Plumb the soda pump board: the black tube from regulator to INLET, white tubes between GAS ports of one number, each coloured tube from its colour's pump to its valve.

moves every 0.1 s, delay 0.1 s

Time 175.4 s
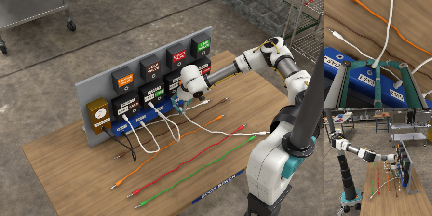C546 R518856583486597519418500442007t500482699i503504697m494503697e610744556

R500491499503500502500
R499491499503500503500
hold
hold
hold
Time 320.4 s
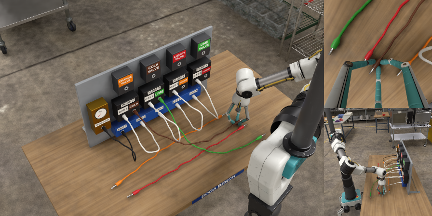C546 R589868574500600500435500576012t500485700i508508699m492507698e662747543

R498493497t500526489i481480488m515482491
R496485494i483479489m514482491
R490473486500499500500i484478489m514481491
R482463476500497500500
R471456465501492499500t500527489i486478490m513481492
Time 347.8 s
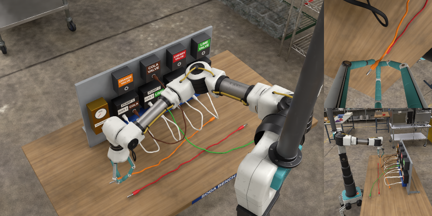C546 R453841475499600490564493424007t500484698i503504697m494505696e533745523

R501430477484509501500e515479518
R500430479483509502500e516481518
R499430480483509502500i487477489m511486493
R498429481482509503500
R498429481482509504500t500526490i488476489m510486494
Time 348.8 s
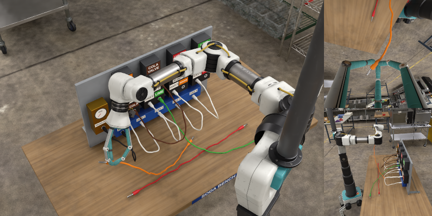C546 R451786457483585451547464420007t500483698i503504697m494504696e545730535

R500429483487505506500i489476490m508485495
R501429484489504506500e509484507
R503430487490504505500
R507435493492503505500
R512443501
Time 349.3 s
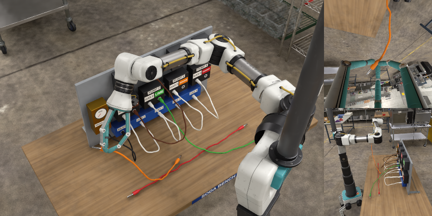C546 R450758450472574439545454423007t500483698i503503697m494503696e549724538

R518457514497501502500m507484495e521487512
R525471528e531490517
R533484542500503500500
R541492555502506499500i490478491
R546499563504509498500
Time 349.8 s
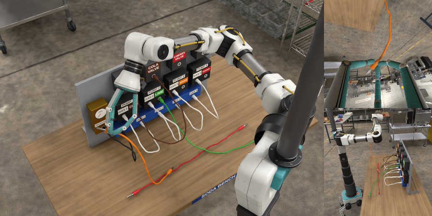C546 R457741457468571437544452424007t500482698i503503697m493503697e558719542

R549504567505512497500m506484494e572501525
R550511568506515496500e575500521
R549515567507517496500e576499516
R548520566508519495500
R547525564509520495500
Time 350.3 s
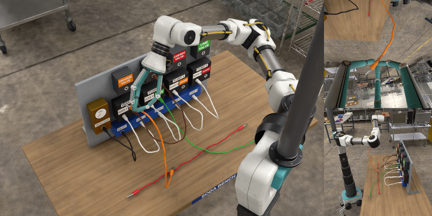C546 R476744484460575447529456415007t500482698i503503697m493503696e586719551

R546530563509521494500
R545534562509522493500
R543538560509522493500e562509496
R541542558509523492500e558507493
R540547556509523492500
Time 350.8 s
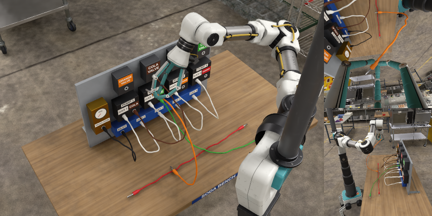C546 R494756510454583469500465406007t500482698i503503697m493503696e613722552

R538550554509524491500t500528489m506484495
R537552553508523491500
R535554552508523490500
R533557551507523490500
R531558551507522490500
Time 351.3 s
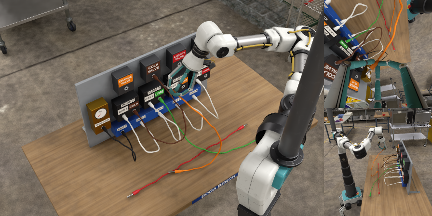C546 R510777534458590491467476409007t500482698i503503697m493503697e630726548

R530560551506522490500
R529561551506521490500
R526562550505519490500
R524563551505518491500
R521563551504516492500e495510501
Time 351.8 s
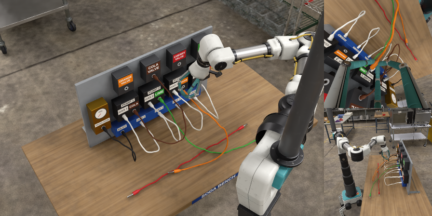C546 R523801555471595508440489421007t500482698i503503697m493503697e635731546

R518562552504515493500
R513556549503512494500
R506548545502509495500
R500537538502506497500
R496526530501504498500
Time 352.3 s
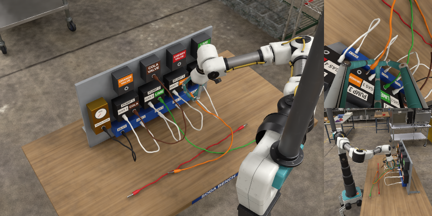C546 R531825576483597516425498434007t500482698i503503697m493503697e631736547

R496516520501502499500
R497508510
hold
Ri491479492
hold
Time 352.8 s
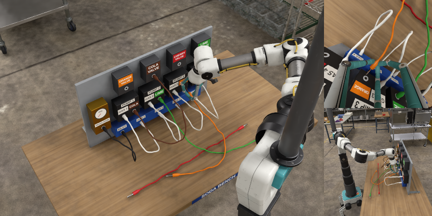C546 R530832584486598517423500436007t500482698i503503697m493503697e627739548

hold
hold
hold
hold
R500498498
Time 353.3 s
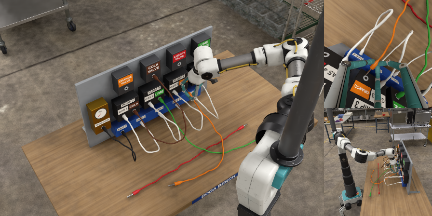C546 R530832585486597517423500436007t500482698i503503697m493503697e626739548

hold
hold
R499494499498495498500
R497491499496491496500t500529488
R496491501496490496500
R495494503
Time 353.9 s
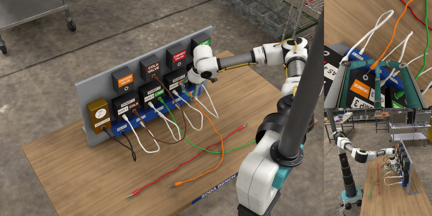C546 R530831584486598515426500433007t500483698i503503697m493503697e625738548

R496497504
R496497505500499500500
R496498504
R497497503
R498496501501500501500
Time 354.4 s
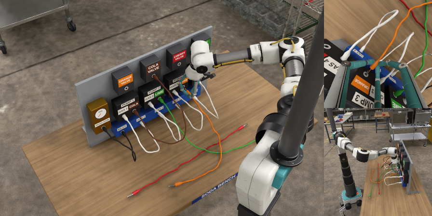C546 R528830586488599512430500429007t500483698i503503697m493503697e622738549

R499494500502500502500
R500492499503500503500
R500491499503500503500
R500491499503500503500
R499491500503500503500
